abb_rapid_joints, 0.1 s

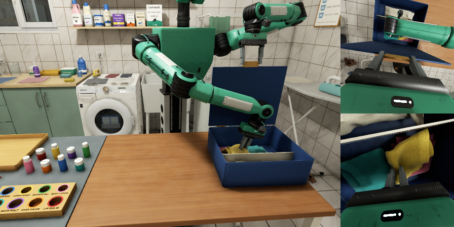R joints 71 -13 -102 56 -103 91 88, 543 138 861, -8 -28 -96, -25 -92 29, 11. L joints 129 51 -105 129 -74 81 61, 450 186 1253, 23 -6 -97, -26 -97 0, 70. Torso joints 740. Base. Camera 1227 -449 1391, -88 28 -39, 30 95 0
T_ROB_R: MoveAbsJ [70.7,-13.4,-101.7,55.7,-102.5,90.7,87.9], vmax, fine, tool0;
T_ROB_R: g_MoveTo 10.5;
T_ROB_L: MoveAbsJ [128.6,50.9,-104.7,129.2,-73.6,80.9,60.7], vmax, fine, tool0;
T_ROB_L: g_MoveTo 69.8;
Set_torso [740.1];
Set_base [0.0,0.0,0.0];

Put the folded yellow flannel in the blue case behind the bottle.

T_ROB_R: MoveAbsJ [70.3,-14.9,-102.2,53.2,-102.6,90.9,87.0], vmax, fine, tool0;
T_ROB_R: g_MoveTo 8.0;
T_ROB_L: MoveAbsJ [128.6,51.0,-104.7,129.2,-73.6,80.9,60.9], vmax, fine, tool0;
T_ROB_L: g_MoveTo 64.6;
